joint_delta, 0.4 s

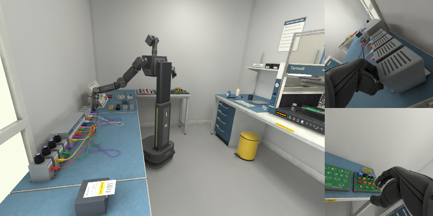R joints 81 14 111 136 -16 -81 -85, 181 -598 1103, 16 -25 -95, 26 -92 29, 28, tips 13 19 104, 20 60 105, 5 60 105, -8 34 56, -18 32 50. L joints 31 24 78 49 -63 -69 88, 242 702 857, 5 8 -100, 85 -52 0, 5, tips 8 -32 103, 20 -48 106, 6 -52 106, -9 -36 47, -19 -35 42. Torso joints 880. Base. Camera -1245 1451 1394, 59 -75 -31, -78 -63 4

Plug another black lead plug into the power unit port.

R500500500500500500500501t500500500i500500500m501501500l500500500 L500499500504501500497506t500502499i501497500m501497499r500500500l500500500 B500500500
